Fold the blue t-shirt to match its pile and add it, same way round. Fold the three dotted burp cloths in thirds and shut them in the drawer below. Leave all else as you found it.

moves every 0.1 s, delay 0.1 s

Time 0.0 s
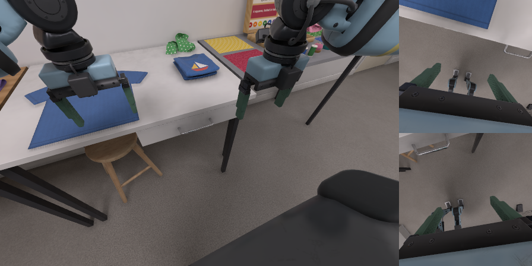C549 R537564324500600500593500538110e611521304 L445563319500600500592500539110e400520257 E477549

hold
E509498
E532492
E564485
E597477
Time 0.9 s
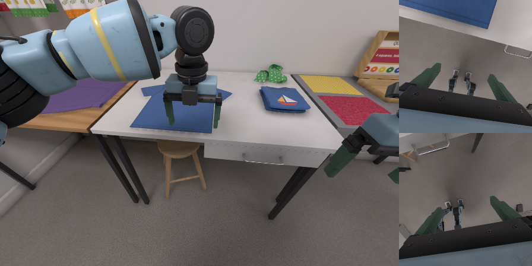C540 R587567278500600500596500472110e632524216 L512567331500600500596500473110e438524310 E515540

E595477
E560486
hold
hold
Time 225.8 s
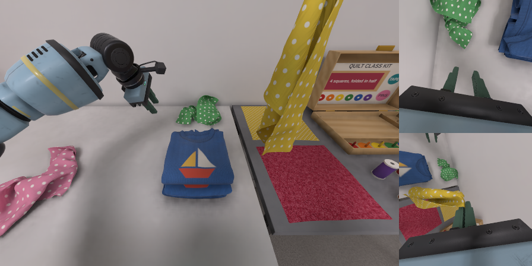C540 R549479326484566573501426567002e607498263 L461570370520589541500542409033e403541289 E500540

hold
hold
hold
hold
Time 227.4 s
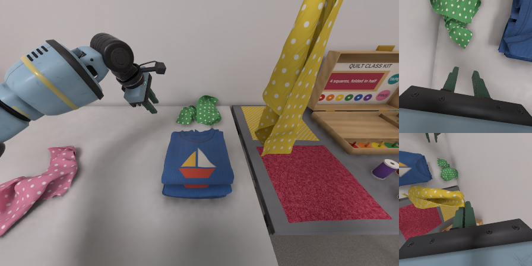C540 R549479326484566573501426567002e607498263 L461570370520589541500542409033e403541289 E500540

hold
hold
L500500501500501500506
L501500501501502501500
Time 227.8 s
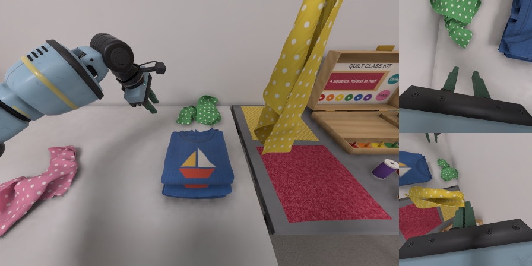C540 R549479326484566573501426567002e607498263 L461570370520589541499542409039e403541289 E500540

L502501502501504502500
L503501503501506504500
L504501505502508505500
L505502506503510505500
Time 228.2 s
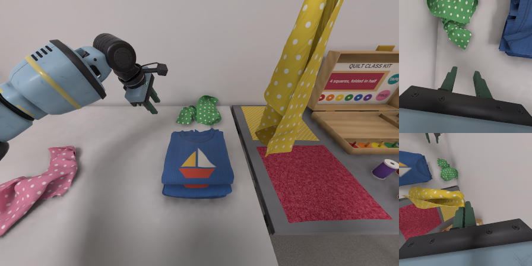C540 R549479326484566573501426567002e607498263 L462570371519589541489544411039e405541290 E500540

L505503506503511505500
L504503506503511506500
L505502506503511506500
L505502506503511506500
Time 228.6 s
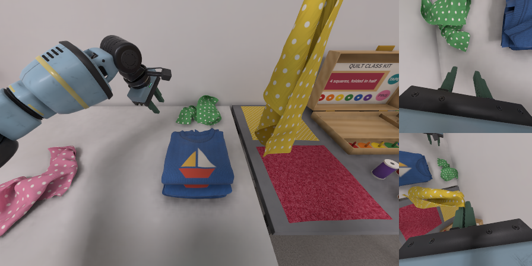C540 R549479326484566573501426567002e607498263 L464571374519589542470546416039e408541291 E500540

L505503506503511506500
L505503505503512506500
L505503505502512506500
L504503505502511505500
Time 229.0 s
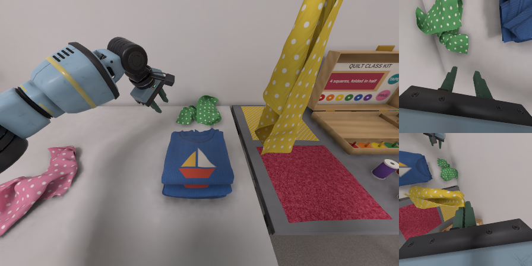C540 R549479326484566573501426567002e607498263 L466572376518589543454546424039e411541292 E500540

L505503505503511505500
L504504505503511506500
L504503505503511506500
L505503505503511506500
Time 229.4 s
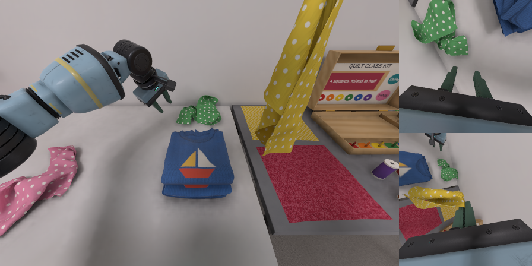C540 R549479326484566573501426567002e607498263 L468574379518588543436544437039e415541293 E500540

L505503504503511506500
L505504504503511506500
L504504504503511506500
L504504504503511506500
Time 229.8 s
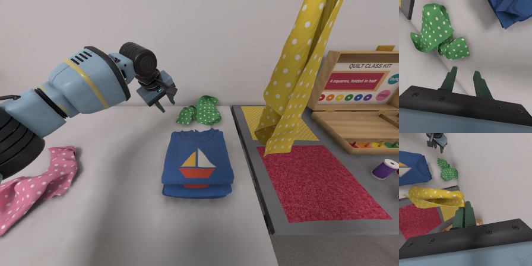C540 R549479326484566573501426567002e607498263 L470575380517588544424540449039e417541293 E500540

L504503503502511505500e505498501
L504503503502511506500e506497501
L504502503503511506500e504498501
L505503502503511506500
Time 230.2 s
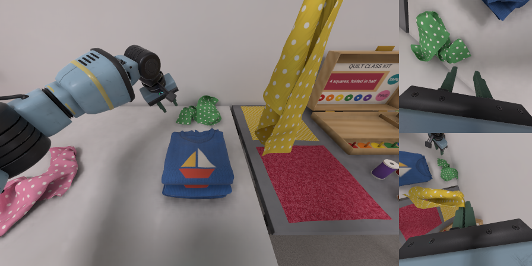C540 R549479326484566573501426567002e607498263 L472577382517588545412534467039e420540294 E500540

L505503502502511506500
L505502502502511506500
L504503502503511506500
L504504502503511506500
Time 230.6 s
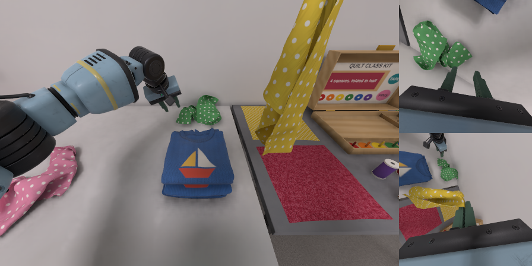C540 R549479326484566573501426567002e607498263 L475578383516587546405526484039e422541294 E500540

L504505502502511506500
L504504503502511506500
L504505503503511506500
L504506503503511506500
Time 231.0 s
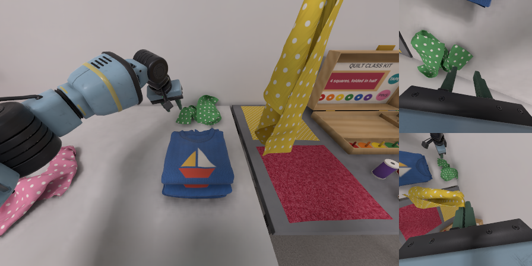C540 R549479326484566573501426567002e607498263 L476580384516587546402517501039e424541295 E500540

L504506503502510506500
L504506503502510506500
L504508503502511506500
L503509504503511506500
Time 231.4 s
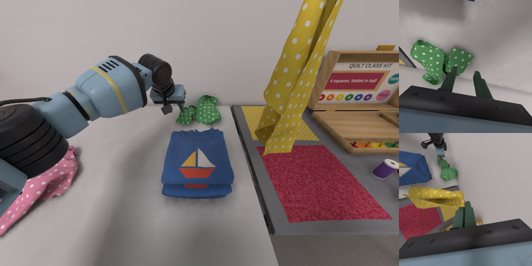C540 R549479326484566573501426567002e607498263 L478583385516587547402508518039e427543295 E500540

L503509504503511506500
L503510504502510505500
L503515506501506503500
L502519506
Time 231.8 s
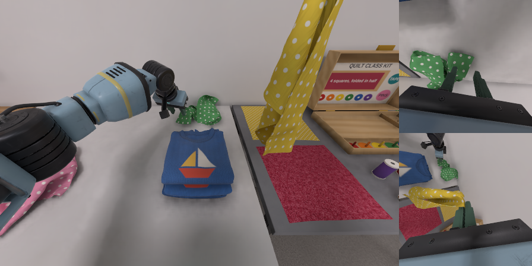C540 R549479326484566573501426567002e607498263 L479588387516587547405500531039e430545295 E500540

L501516504
L500509503
L500504501
hold
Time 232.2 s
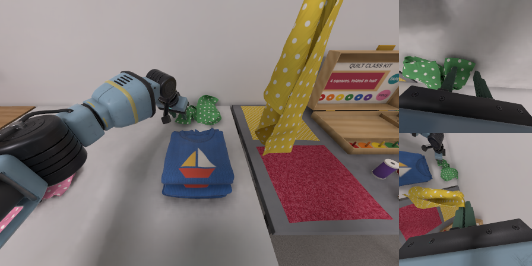C540 R549479326484566573501426567002e607498263 L480593388516587547405500531039e433548295 E500540

hold
hold
L500502500
L500505499
L500507497
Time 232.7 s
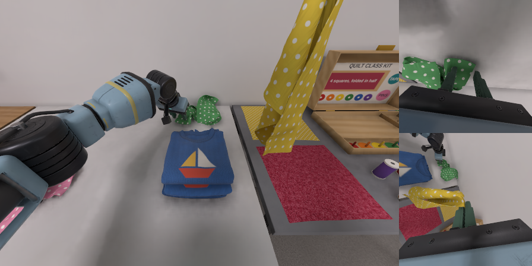C540 R549479326484566573501426567002e607498263 L480594388516587547405500531039e432548295 E500540

L499508497
L499506498
hold
hold
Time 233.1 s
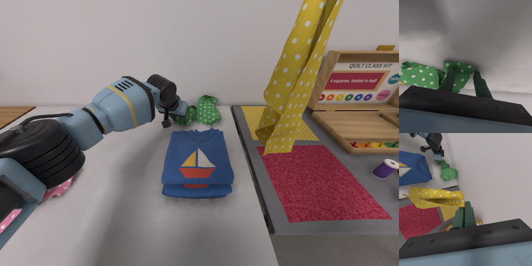C540 R549479326484566573501426567002e607498263 L480596387516587548405500531039e431549295 E500540

L500502500
hold
hold
L500503500
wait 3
L500503499500500500491
hold
L499503500499500501491
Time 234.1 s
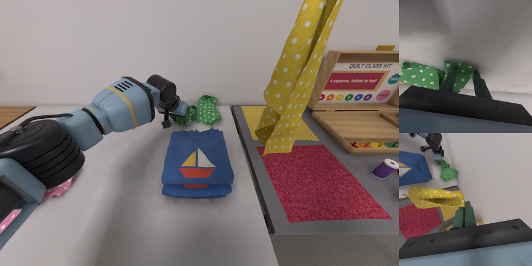C540 R549479326484566573501426567002e607498263 L480596387516586548405501531030e430550295 E500540

hold
L499503500500500501491
hold
L499503501500500500495
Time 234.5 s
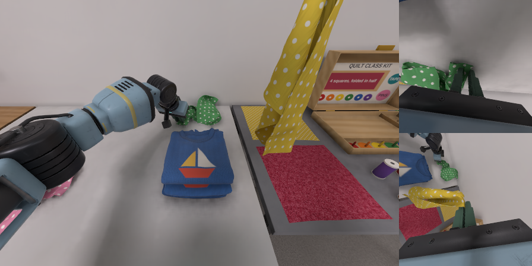C540 R549479326484566573501426567002e607498263 L480596387516586548405500532012e430550295 E500540

hold
L500504500499500500497
hold
L500503500
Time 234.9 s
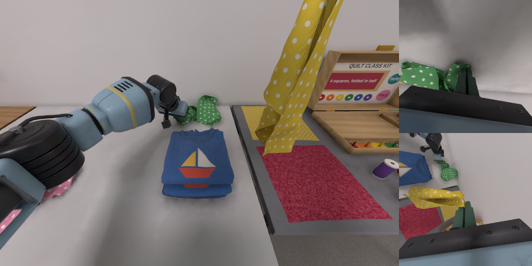C540 R549479326484566573501426567002e607498263 L480596388516586548405500532002e431550295 E500540

hold
L500503500500500501497
hold
hold
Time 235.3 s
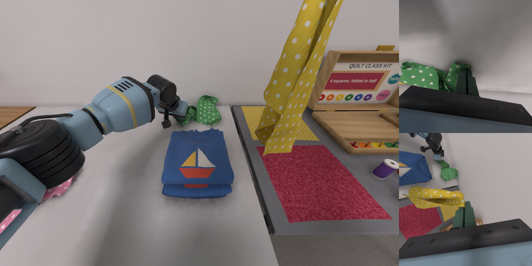C540 R549479326484566573501426567002e607498263 L480596387516586548405500532002e431550295 E500540

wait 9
L500500500
L499495501
L498485502
L497476503500499499500
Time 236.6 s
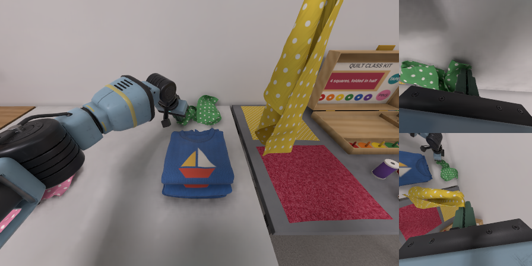C540 R549479326484566573501426567002e607498263 L479595388515587547405500532002e431549295 E500540

L494469504
L492466504500499499500
L490465503501497499500
L487466502503494498500
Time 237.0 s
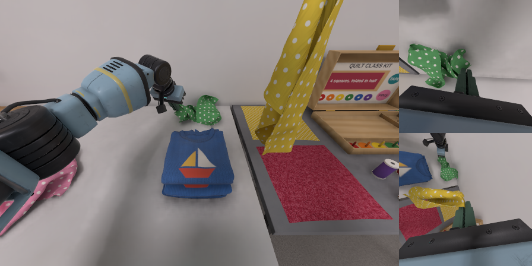C540 R549479326484566573501426567002e607498263 L476579389516586548404501529002e430541295 E500540

L485465502504492497500
L483467502504492497500e484483497
L484472501503493497500
L485477501503494497500
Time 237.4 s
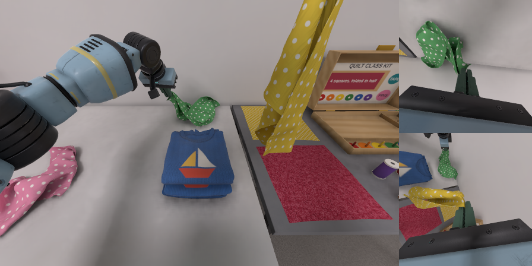C540 R549479326484566573501426567002e607498263 L469565390513583555402504518002e424535294 E500540

L489484501502496498500
L493490501501498499500
L497496500
hold
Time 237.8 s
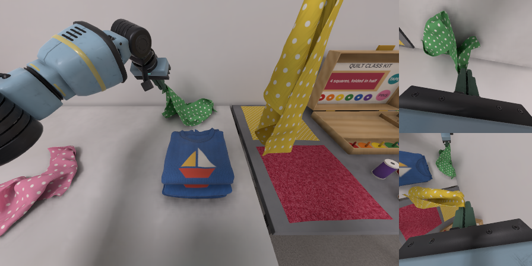C540 R549479326484566573501426567002e607498263 L465560390513581557401506514002e421533294 E500540

L500500500
hold
hold
hold
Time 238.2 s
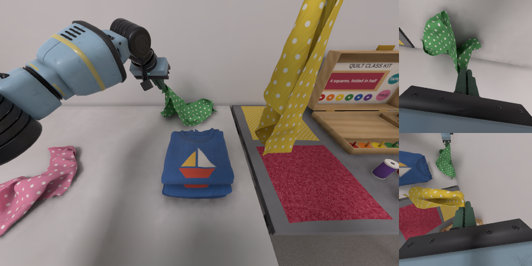C540 R549479326484566573501426567002e607498263 L465560390513581557401506514002e421533293 E500540

hold
hold
hold
L499498500500499500500
L497495500501499500500
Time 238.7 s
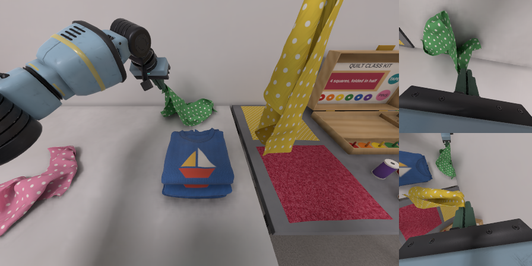C540 R549479326484566573501426567002e607498263 L465560390513581557401506514002e421533293 E500540

L495489501502498500500
L492485501502497499500
L490480500502497498500
L488477500503496498500
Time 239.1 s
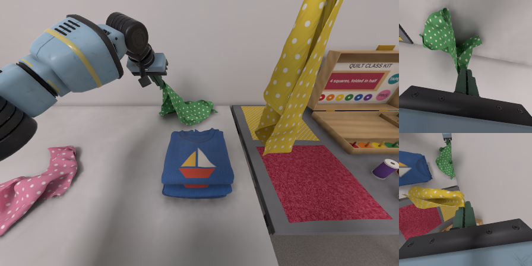C540 R549479326484566573501426567002e607498263 L463555391512580559401506511002e419530293 E500540

L487474500503496498500
L487473500503496499500
L488473499503495499500
L488473499504495498500
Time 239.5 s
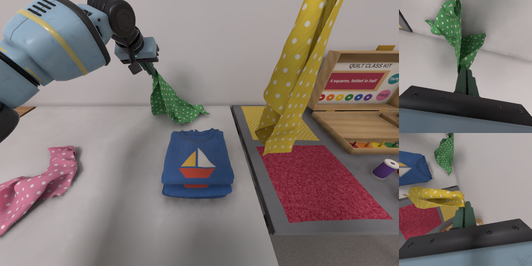C540 R549479326484566573501426567002e607498263 L457543391510576564401508505002e416526291 E500540

L488473500504496498500
L488473500503496498500e496485494
L489472499503495498500e498485495
L488471499504495498500e497487495
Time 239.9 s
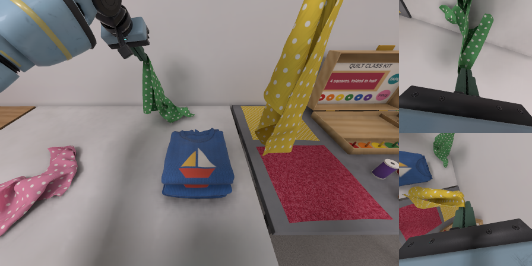C540 R549479326484566573500426567002e607498263 L452531390508573568401512499002e414520289 E500540

L488469499504495498500
L487465499504495498500
L487464498504495498500
L488465498504495499500
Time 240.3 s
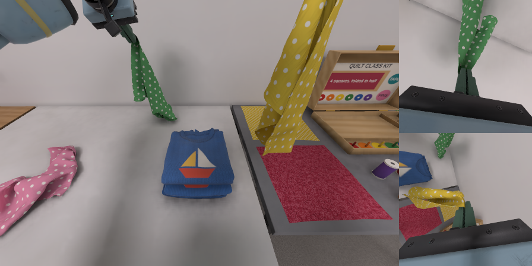C540 R549479326484566573501426567002e607498263 L446517390505568573401515492002e415514287 E500540

L490468497504495499500
L491473497505495498500
L492481497504495498500
L495489495503496497500
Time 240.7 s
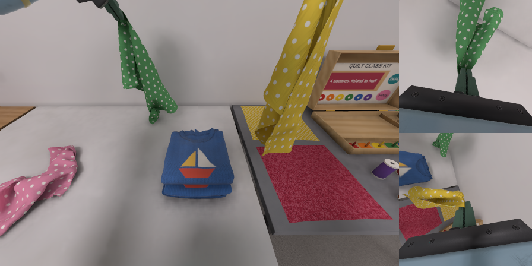C540 R549479326484566573501426567002e607498263 L442504389501563577403518486002e415509285 E500540

L499502492500497497500
L502514490497497497500
L503524487495497497500
L504530484495498497500e479511498
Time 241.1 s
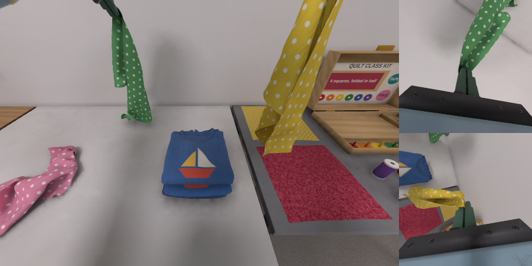C540 R549479326484566573500426567002e607498263 L441505385500564577404522482002e411510285 E500540

L504532483495498497500
L505531483495497497500
L506529484495497497500
L505527485495497498500
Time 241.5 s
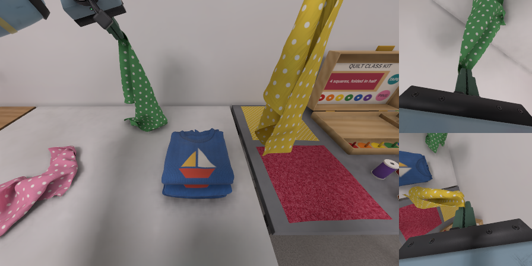C540 R549479326484566573500426567002e607498263 L443518378500569572406524476002e402516284 E500540

L504526485495497498500
L504525485495497497500
L505526484495497497500
L505525484495497497500
